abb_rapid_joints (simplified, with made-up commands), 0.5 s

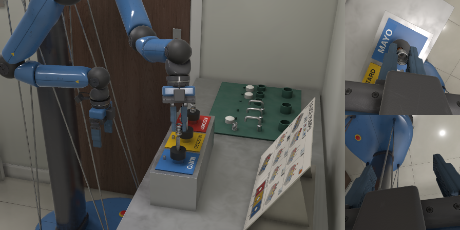R joints -1 -46 140 0 -93 1, 162 -215 92, 0 0 -100, -1 -100 0, 94. L joints -53 48 60 8 -85 -19, 469 -357 250, 11 -39 -91, -96 -28 0, 19. Torso joints 786. Base. Camera 736 -1519 925, -21 86 -47, 97 24 1
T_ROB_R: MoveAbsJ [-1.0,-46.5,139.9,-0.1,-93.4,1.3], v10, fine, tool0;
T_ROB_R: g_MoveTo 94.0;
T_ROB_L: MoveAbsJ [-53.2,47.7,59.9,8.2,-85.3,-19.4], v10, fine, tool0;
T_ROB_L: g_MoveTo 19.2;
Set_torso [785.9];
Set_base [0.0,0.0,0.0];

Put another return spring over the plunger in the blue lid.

T_ROB_L: MoveAbsJ [-53.3,46.2,56.2,8.1,-79.5,-19.8], v80, fine, tool0;
T_ROB_L: g_MoveTo 0.0;
Set_base [-0.1,-0.1,0.0];
